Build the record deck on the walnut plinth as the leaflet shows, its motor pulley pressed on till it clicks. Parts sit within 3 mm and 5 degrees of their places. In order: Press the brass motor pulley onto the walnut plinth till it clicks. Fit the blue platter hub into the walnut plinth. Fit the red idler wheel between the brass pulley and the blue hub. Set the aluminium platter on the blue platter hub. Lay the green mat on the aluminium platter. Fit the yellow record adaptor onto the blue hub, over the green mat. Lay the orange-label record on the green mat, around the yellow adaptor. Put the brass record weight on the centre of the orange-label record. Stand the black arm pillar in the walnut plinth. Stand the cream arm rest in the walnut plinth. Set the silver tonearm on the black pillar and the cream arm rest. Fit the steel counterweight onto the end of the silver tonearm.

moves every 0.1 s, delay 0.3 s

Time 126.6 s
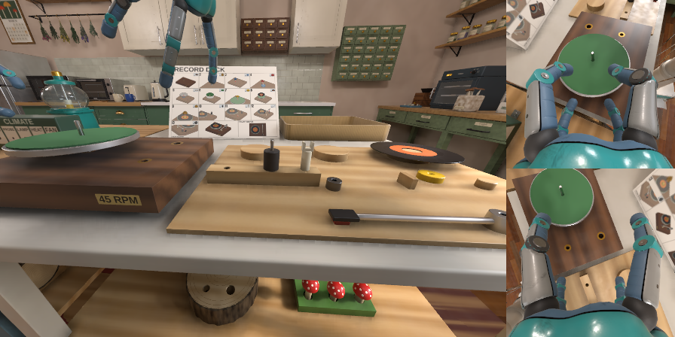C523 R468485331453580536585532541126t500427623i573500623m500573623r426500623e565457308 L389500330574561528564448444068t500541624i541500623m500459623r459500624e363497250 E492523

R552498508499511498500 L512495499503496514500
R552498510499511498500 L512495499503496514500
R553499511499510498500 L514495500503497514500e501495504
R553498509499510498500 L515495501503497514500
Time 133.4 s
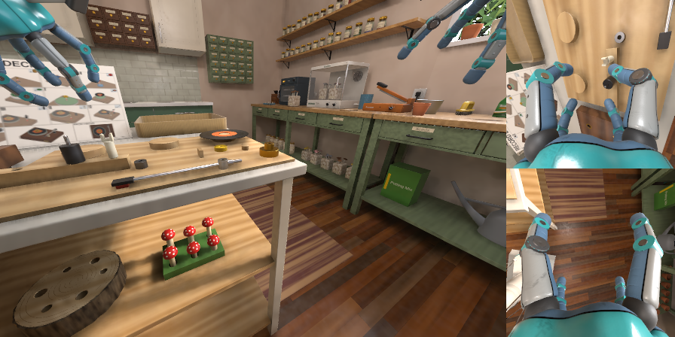C523 R582484331506588547592513463126t500427623i573500623m500573623r426500623e635450261 L419495332495585553588529461068t500541623i541500623m500459623r459500624e370482266 E492523

R500498497 B543479523
B531479523
B517479523
hold
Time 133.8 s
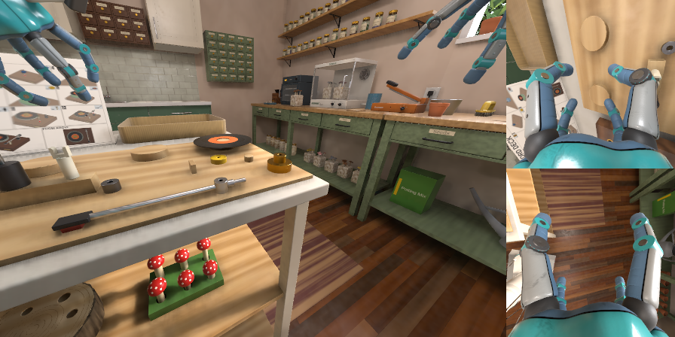C523 R582484331506588547592513463126t500427623i573500623m500573623r426500623e635450260 L419495332496585553588529461068t500541623i541500623m500459623r459500624e370482265 E492523

hold
hold
hold
hold
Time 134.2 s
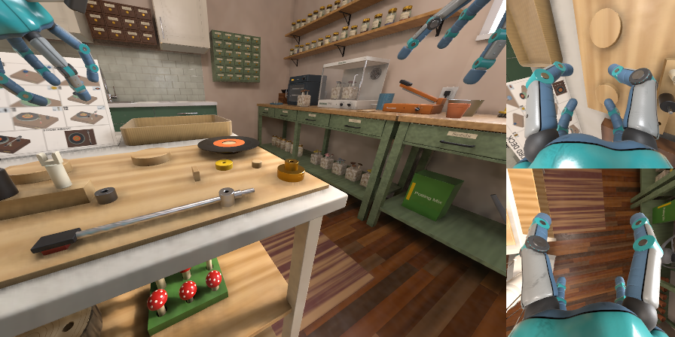C523 R582484330506588547592513463126t500427623i573500623m500573623r426500623e635450261 L419495332495585553588529462068t500541623i541500623m500459623r459500624e370482265 E492523

hold
hold
hold
hold
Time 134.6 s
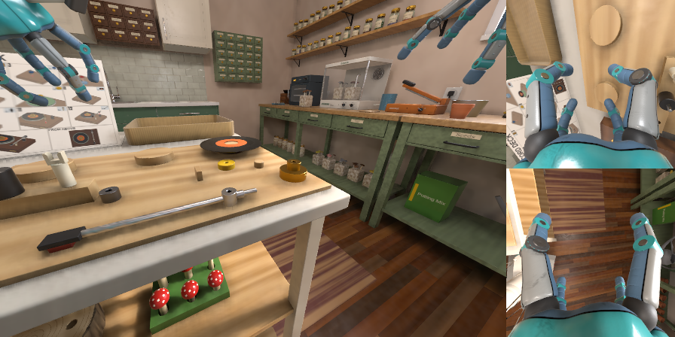C523 R582484331506588547592513463126t500427623i573500623m500573623r426500623e635450261 L419495332495585553588529461068t500541623i541500623m500459623r459500624e370482265 E492523

B500500500 E505500
E526500
E557500
E591500
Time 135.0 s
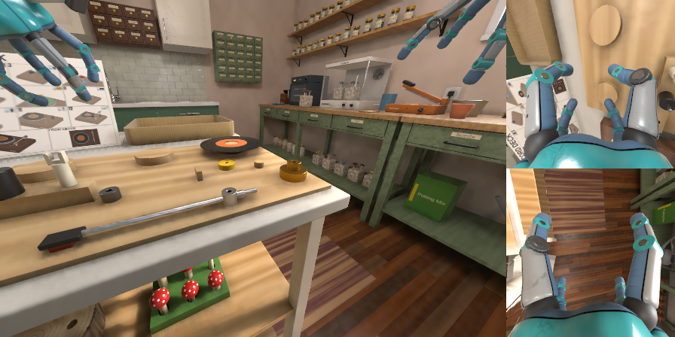C523 R582484331506588547592513463126t500427623i573500623m500573623r426500623e635450261 L419495332495585553588529461068t500541623i541500623m500459623r459500624e370482265 E492523

E616500
E627500
E622500
E601500
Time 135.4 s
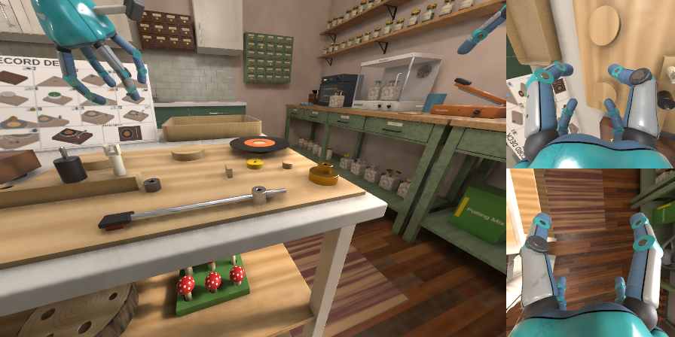C523 R601484312516588545583513446126t500427623i573500623m500573623r426500623e639450232 L441495346506585553578529445068t500541623i541500623m500459623r459500624e380482290 E503523

E567500
hold
hold
hold
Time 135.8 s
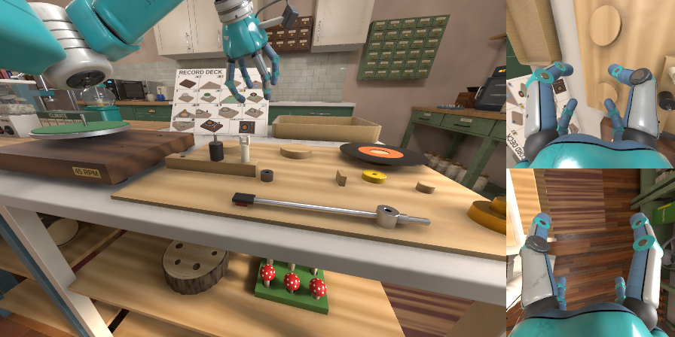C523 R629484248536588531544513411126t500427623i573500623m500573623r426500623e622450161 L508495358532585543540529413068t500541623i541500623m500459623r459500624e427482340 E533523

hold
hold
hold
L504500495499500501500
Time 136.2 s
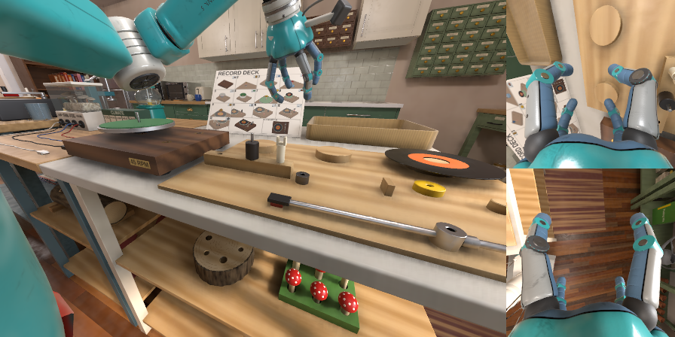C523 R630484232540588527533513407126t500427623i573500623m500573623r426500623e613450146 L523495355537585539529529409068t500541623i541500623m500459623r459500624e441482347 E540523

L510502490498501502500e510494501
L517504484497502503500e516488501
L522505479496502504500e526494499
L528507473496503503500e533499497
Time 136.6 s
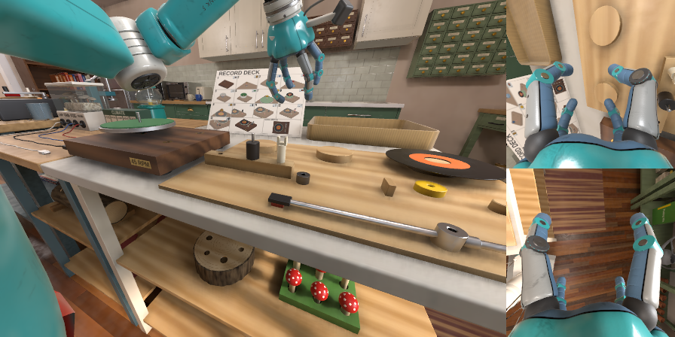C523 R630484232540588527533513407126t500427623i573500623m500573623r426500623e613450146 L525495354536585537529528408068t500541623i541500623m500459623r459500624e444481347 E540523

L533510469495503501500e535496495
L536510467495504499500e533497494
L537510466496504499500e536503491
L537511465495504502500
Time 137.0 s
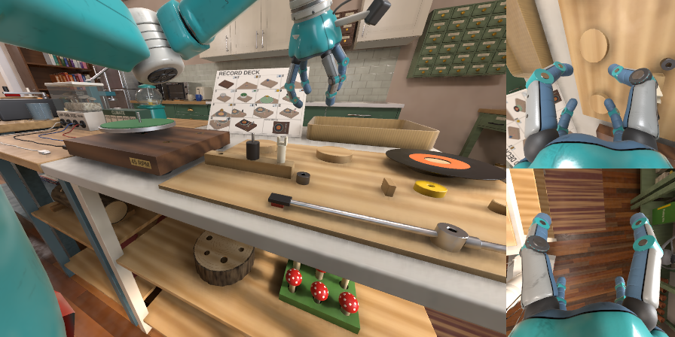C523 R630484232540588527533513407126t500427623i573500623m500573623r426500623e613450146 L536499344533589531524524406068t500541623i541500623m500459623r459500624e457478346 E540523

L538510465493504506500
L536510467492503510500
L534511470492503513500
L529514474491503515500
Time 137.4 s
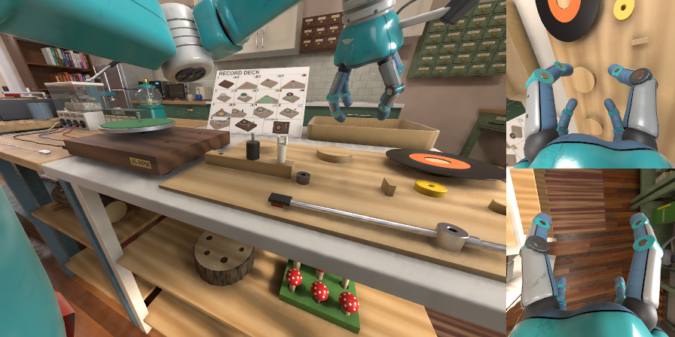C523 R630484232540588527533513407126t500427623i573500623m500573623r426500623e613450146 L552504328533592522518516403068t500541623i541500623m500459623r459500624e475479340 E540523

L524517479492502514500
L516519486493502512500
L508520492494502510500
L503517497496501506500
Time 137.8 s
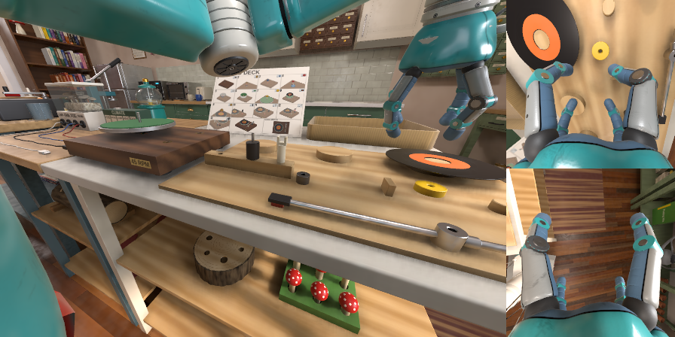C523 R630484232540588527533513407126t500427623i573500623m500573623r426500623e613450146 L566511316513599508511506401068t500541623i541500623m500459623r459500624e494477327 E540523

L501513499498500503500
L500507500
hold
hold
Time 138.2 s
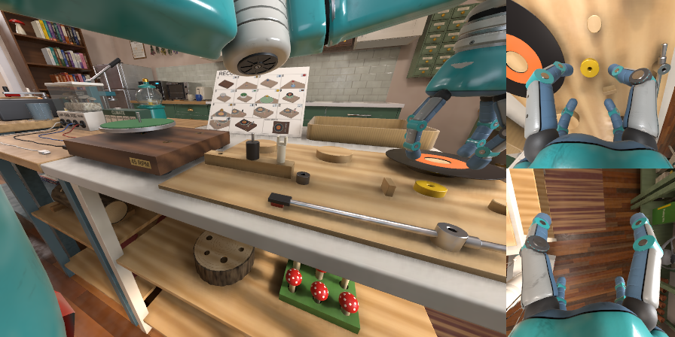C523 R630484232540588527533513407126t500427623i573500623m500573623r426500623e613450146 L569520312500600500509500400068t500541623i541500623m500459623r459500624e499479322 E540523

hold
L501503499t500494500i495500500m500505500r505500500
L503508499
L503513498500501500500t500494500i495500500m500505500r505500500
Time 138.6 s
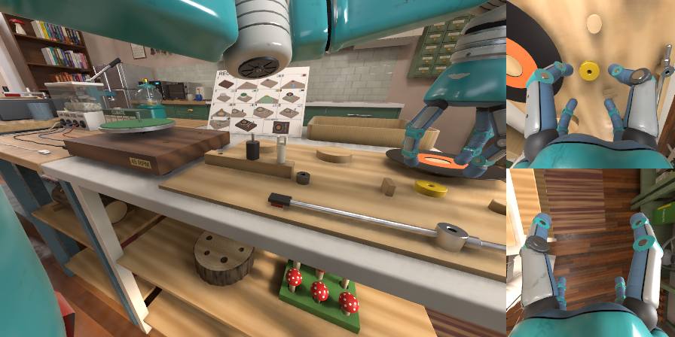C523 R630484232540588527533513407126t500427623i573500623m500573623r426500623e613450146 L569521312500600500509500400068t500541623i541500623m500459623r459500624e499479322 E540523

L503515498t500495500i494500500m500505500r506500500
L502515499m500505500r506500500
L500513499t500495499i494500499m500506499r506500499
L499509499t500499500i498500500m500502500r502500500
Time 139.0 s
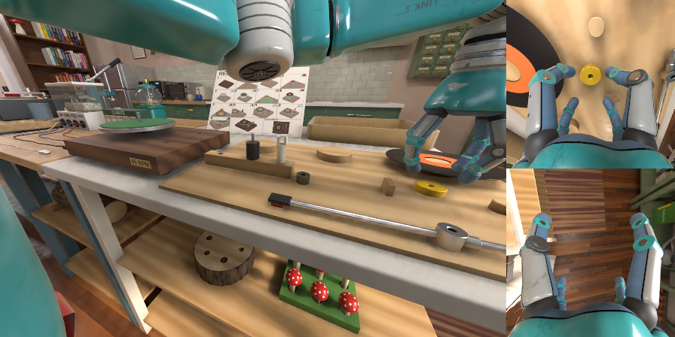C523 R630484232540588527533513407126t500427623i573500623m500573623r426500623e613450146 L571526312500600500508500400058t500535624i536500624m500464623r463500624e500482320 E540523

L499506499
L500503499t500501500
hold
hold
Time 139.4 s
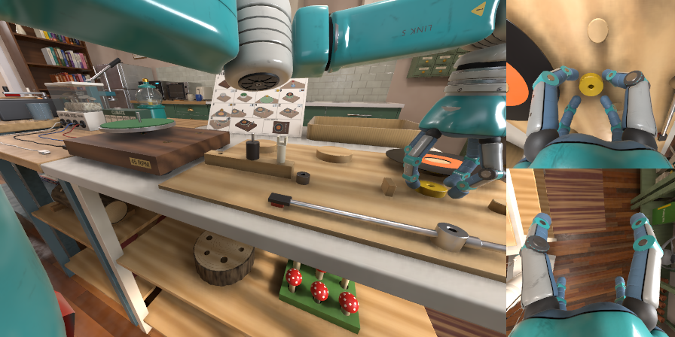C523 R630484232540588527533513407126t500427623i573500623m500573623r426500623e613450146 L571531312500600500508500400049t500531623i531500623m500469623r469500623e500484320 E540523

hold
L499498500t500491500i491500500m500509500r509500500
Lt500498500i496500499m500504499r504500499
Lt500494498i490500497m500510497r510500497
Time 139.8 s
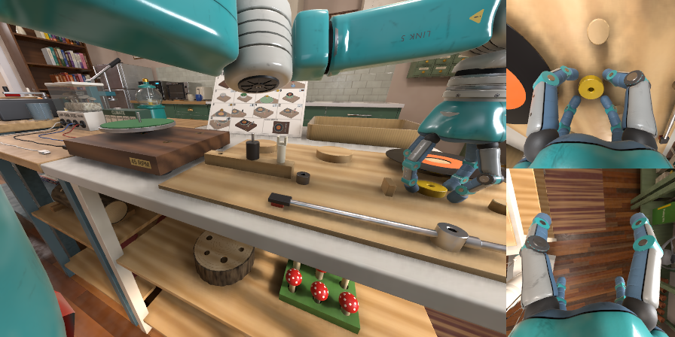C523 R630484232540588527533513407126t500427623i573500623m500573623r426500623e613450146 L571532312500600500508500400050t500531623i532500623m500468623r468500624e500484320 E540523

Lt500495500i494500500m500506500r506500500
Lt500496501i497500501m500503501r504500501
Lt500501500i500500501m500499500r501500500
Lt500498498i494500497m500505497r506500497
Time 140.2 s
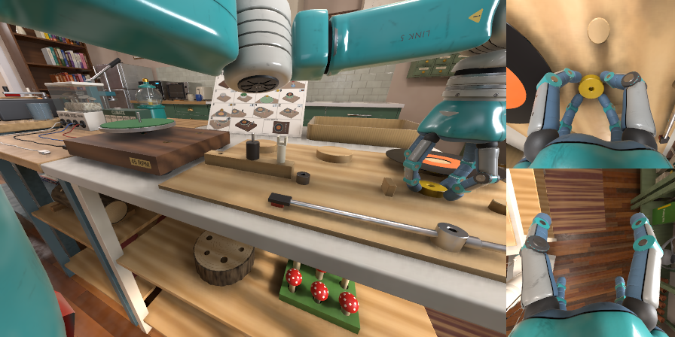C523 R630484232540588527533513407126t500427623i573500623m500573623r426500623e613450146 L571532312500600500508500400037t500526622i524500622m500476622r475500622e500484320 E540523

Lt500494497i489500495m500511495r511500495
L500494499t500492497i488500494m500512495r512500495
L499486499500500499500m500510496e500498501
L496478501501496497500
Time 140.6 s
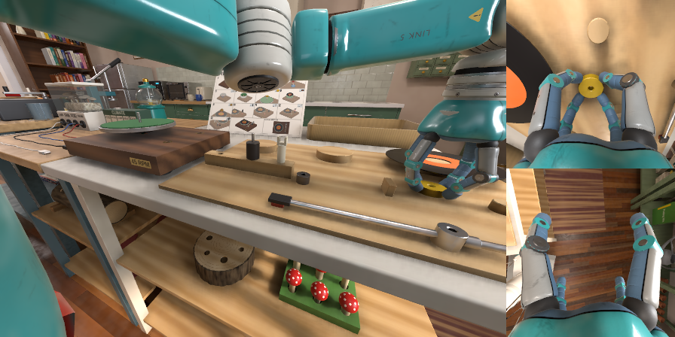C523 R630484232540588527533513407126t500427623i573500623m500573623r426500623e613450146 L571532312500600500508500400035t500525623i523500623m500477622r476500623e500484320 E540523

L492475504501489495500i489500496
L485474509502482492500
L476476513502477489500
L470480517502475487500
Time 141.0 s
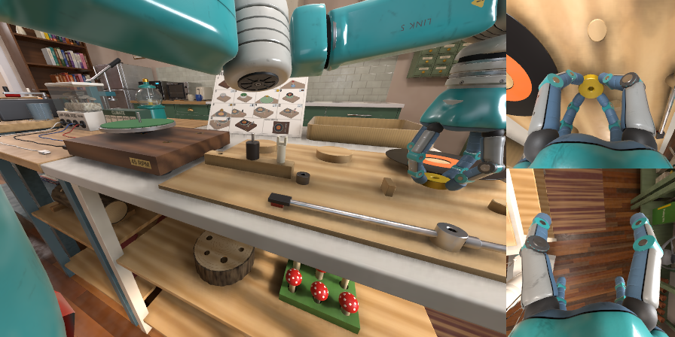C523 R630484232540588527533513407126t500427623i573500623m500573623r426500623e613450146 L570527312502600500510500401033t500524622i523500622m500478622r477500622e499483321 E540523

L467485520502475487500
L466488521502475487500e457513522
L465490521501474486500
L464491523501474485500
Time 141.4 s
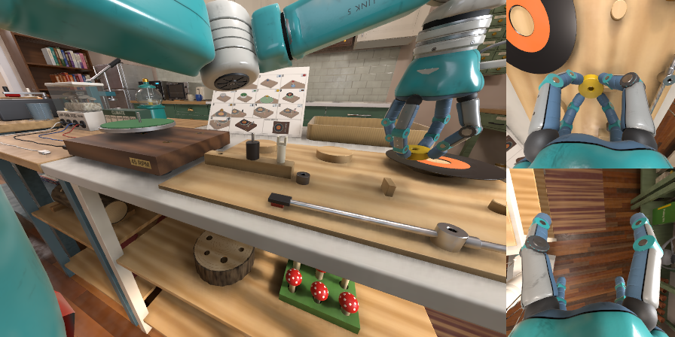C523 R630484232540588527533513407126t500427623i573500623m500573623r426500623e613450146 L560517319519598508546498411033t500524622i523500622m500478622r477500622e481484335 E540523

L464491525501475485500
L463491527500475486500
L463491529499475488500
L463490532498475491500
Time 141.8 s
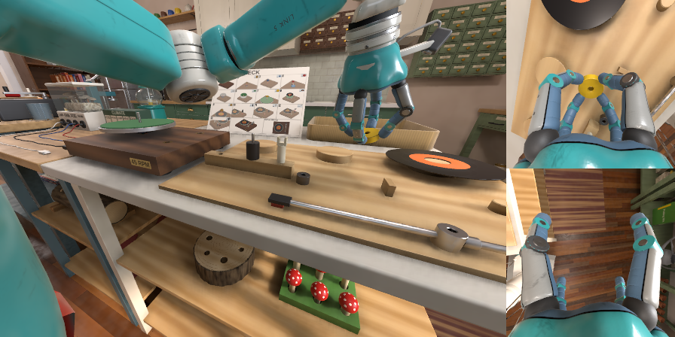C523 R630485232540588527533513407126t500427623i573500623m500573623r426500623e613450146 L547513329533593518572488431033t500524622i523500622m500478622r477500622e467489342 E540523

L463490534497476494500e465502502
L463490535496477496500
L462491534496478496500
L461491532497479497500
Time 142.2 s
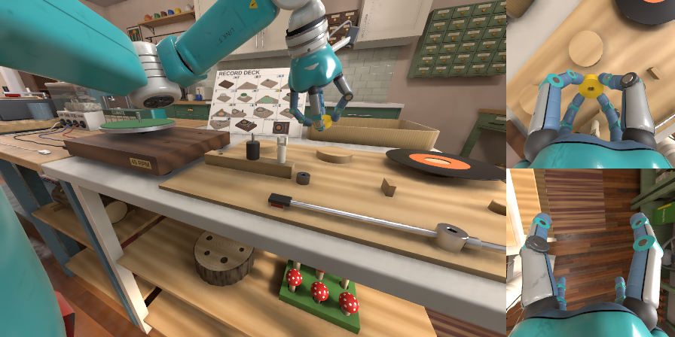C523 R630485232540588527533513407126t500427623i573500623m500573623r426500623e613450146 L529509344540586533590471467033t500524622i523500622m500478622r477500622e443491346 E540523

L459491530497481498500
L457491528498482498500
L455491525499484498500
L454491523499486499500
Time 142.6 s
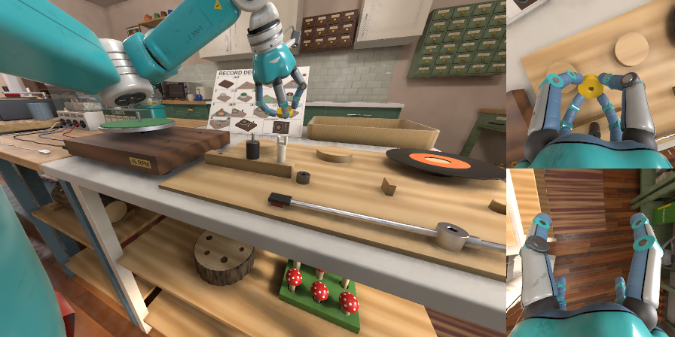C523 R630484232540588527533513407126t500427623i573500623m500573623r426500623e613450146 L514505358533586539594465496033t500524622i523500622m500477622r477500622e432489346 E540523

L453491520499487500500e466490489
L452492518500488501500
L451492516501489502500
L450492514500491503500
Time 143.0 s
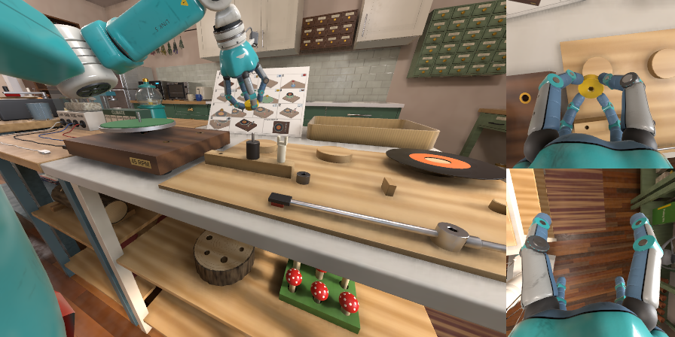C523 R630484232540588527533513407126t500427623i573500623m500573623r426500623e613450146 L492501371524586545590463522033t500524622i523500622m500477622r477500622e412484342 E540523

L448492511500493504500
L448492509498494505500e467480477
L449491506495495505500e474486479
L448490503491496506500e481491483
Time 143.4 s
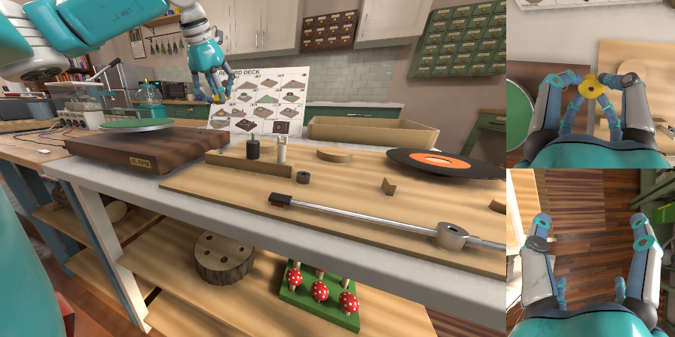C523 R630484232540588527533513407126t500427623i573500623m500573623r426500623e613450146 L470498378515587548587466535033t500524622i523500622m500478622r477500622e395475333 E540523

L447490499487498507500e483492484
L448491496484499506500e486493486
L448491493484500504500e487493486
L449494491484501503500e487493485
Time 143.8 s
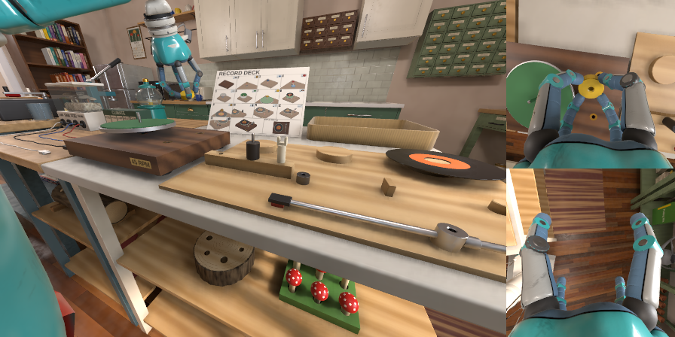C523 R630484232540588527533513407126t500427623i573500623m500573623r426500623e613450146 L447494381504592540587477543033t500524622i523500622m500478622r477500622e385471326 E540523

L450499491484502502500e488494486
L459508492486502500500e489496487
L472518495490502499500e490497488
L484521497493501500500e494497492
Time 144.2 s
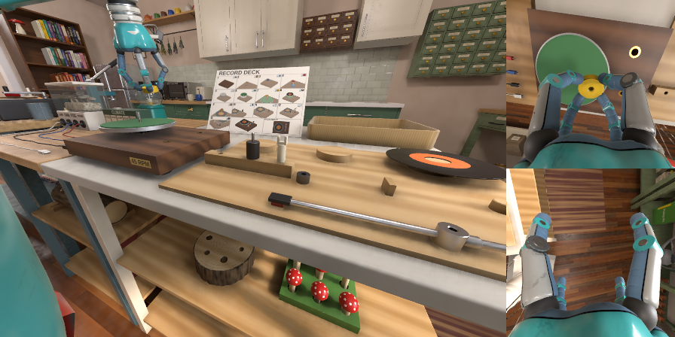C523 R630484232540588527533513407126t500427623i573500623m500573623r426500623e613450146 L425492378499599516589493546033t500524622i523500622m500478622r477500622e379468319 E540523

L494518499496500500500e497499496
L499512500498500500500
L500505500
hold
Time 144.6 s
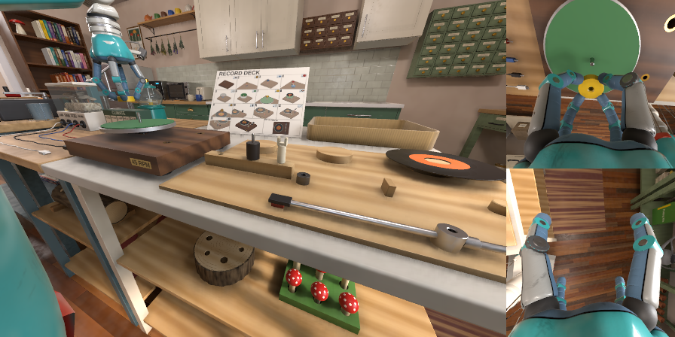C523 R630484232540588527533513407126t500427623i573500623m500573623r426500623e613450146 L414500376500600502590500544033t500524622i523500622m500478622r477500622e376467316 E540523

hold
L502499504
L505501508
L506502510499500499500
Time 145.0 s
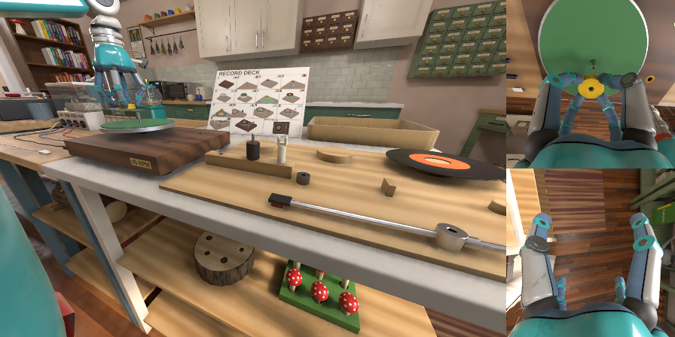C523 R630485232540588527533513407126t500427623i573500623m500573623r426500623e613450146 L414502376500600501590500544033t500524622i523500622m500478622r477500622e376468316 E540523

L505502510
L503501507
L502501504
L501502501
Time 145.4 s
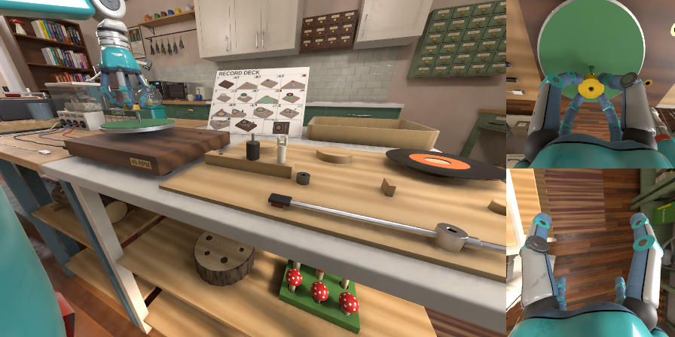C523 R630485232540588527533513407126t500427623i573500623m500573623r426500623e613450146 L416503379500600500590500544033t500524622i523500622m500478622r477500622e378465318 E540523

L500503500
L499503499
L499503499m500509497r512500495
L500505500
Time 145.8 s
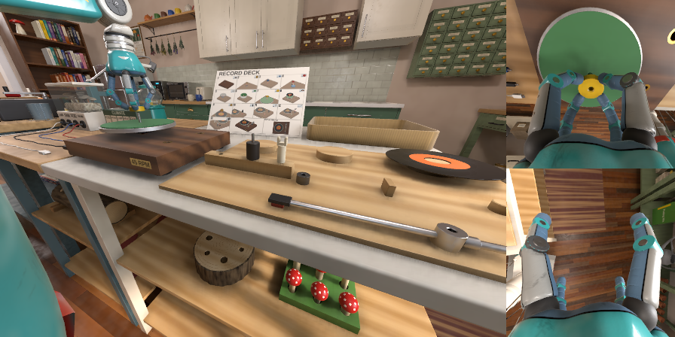C523 R630485232540588527533513407126t500427623i573500623m500573623r426500623e613450146 L417505381501600500590500544033t500524622i523500622m500478622r477500622e380462319 E540523

L500508499
L500509499
L499509499
L500508499
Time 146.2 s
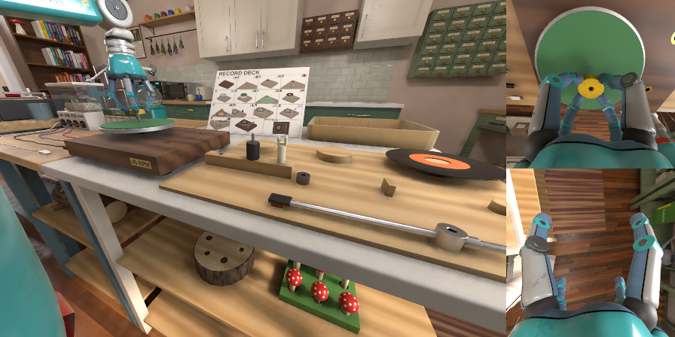C523 R630485232540588527533513407126t500427623i573500623m500573623r426500623e613450146 L417507381500600500590500544033t500524622i523500622m500477622r477500622e380463319 E540523

L500508500
L500505500
hold
hold
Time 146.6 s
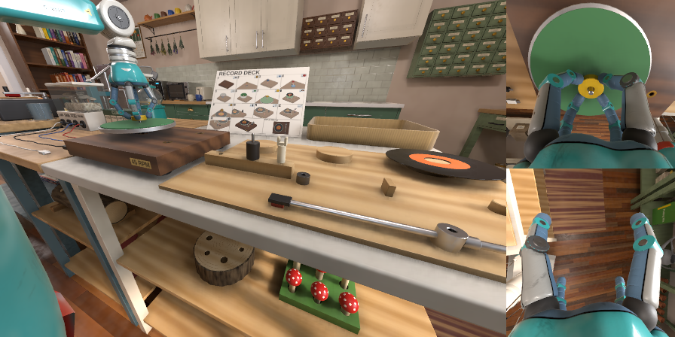C523 R630485232540588527533513407126t500427623i573500623m500573623r426500623e613450146 L417512381500600500590500544033t500524622i523500622m500477622r477500622e379464319 E540523

L499500499
hold
hold
R499499502500499500500t500505500i495500500m500495500r504500500 Lt500495498i491499497m500507498r509500496
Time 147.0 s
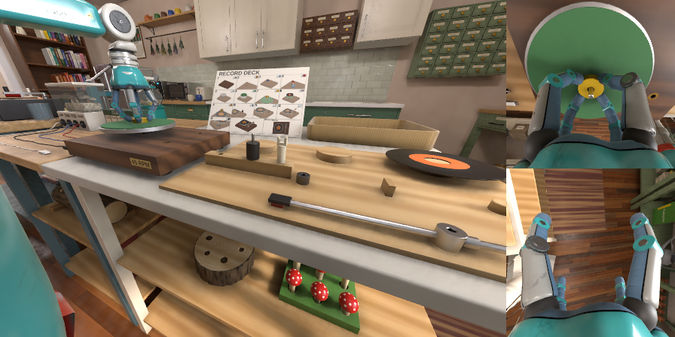C523 R630485232540588527533513407126t500427623i573500623m500573623r426500623e613450146 L417512381500600500590500544033t500524622i523500622m500477622r477500622e379464319 E540523

R498500505500498501500t500512500i487500500m500488500r512500500 L500499500t500498499i497500499m500502499r503500499
R498501508500497502500t500512500i487500500m500488500r513500500 L500497500t500501500i501500500m500499500r499500500
R498502510500496502500t500510500i488500500m500489500r512500500 L500493499t500502500i502500500m500498500r498500500
R497503512500495502500t500506500i488500500m500489500r512500500 L499487499t500503500i503500500m500497500r497500500
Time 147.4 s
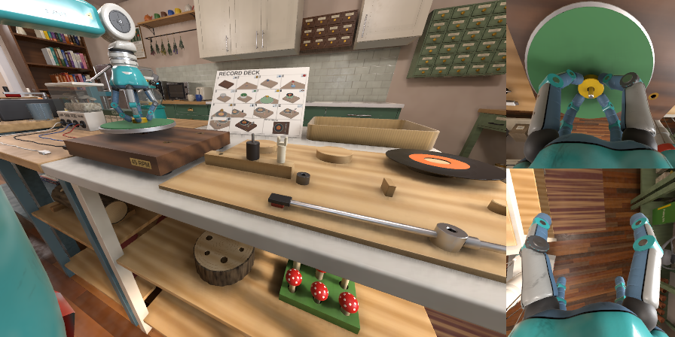C523 R630485233539588527534513407126t500430623i570500623m500570623r429500623e613450147 L417512381500600500590500544034t500524622i523500622m500477622r477500622e379464319 E540523

R496504514500494502500t500505500i488500500m500489500r512500500 L500481500500501500500t500504500i504500500m500496500r496500500
R496504517500493502500t500504500i489500500m500489500r512500500 L506474501502503499500t500504500i505500500m500495500r495500500
R496504518500493501500t500506500i495500500m500496500r505500500 L510471500503505498500t500504501i505500501m500495501r495500501
R497503511t500507500i497500500m500496500r504500500 L507480500502504499500
